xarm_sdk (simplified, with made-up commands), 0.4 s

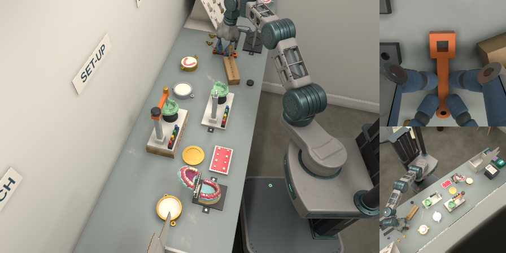R 385 -609 23, 10 1 -100, 86 50 9, 21, tips 0 -21 154, 23 0 156, 0 19 153, -20 0 154. Base. Camera 539 509 947, 1 -58 -82, -100 -1 0
arm.set_servo_cartesian([385.3, -609.1, 23.0, 174.9, 2.2, 120.0])
arm.set_gripper_position(112)
arm.move_thumb(0.0, -21.2, 154.3)
arm.move_index(22.6, 0.0, 155.8)
arm.move_middle(0.0, 19.0, 152.7)
arm.move_ring(-20.1, 0.0, 154.3)
base.move(0.0, 0.0, 0.0)

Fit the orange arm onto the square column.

arm.set_servo_cartesian([385.4, -610.2, 20.3, 175.4, 1.9, 119.6])
arm.set_gripper_position(115)
arm.move_thumb(0.0, -20.8, 154.1)
arm.move_index(22.3, 0.0, 155.5)
arm.move_middle(0.0, 19.9, 153.0)
arm.move_ring(-19.9, 0.0, 154.1)
